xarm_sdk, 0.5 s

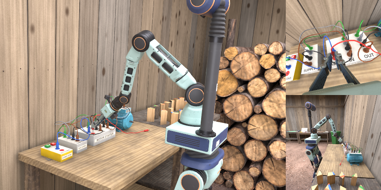R 628 18 125, 70 1 -71, 1 -100 0, 13. Base. Camera -438 1335 646, 49 -85 -19, -86 -51 6
arm.set_servo_cartesian([627.5, 18.4, 125.0, -179.7, -44.5, 0.6])
arm.set_gripper_position(79)
base.move(0.0, 0.0, 0.0)

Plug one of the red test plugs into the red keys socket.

arm.set_servo_cartesian([625.8, 18.4, 108.3, -179.2, -45.4, 0.8])
arm.set_gripper_position(42)
base.move(0.1, 0.1, 0.0)
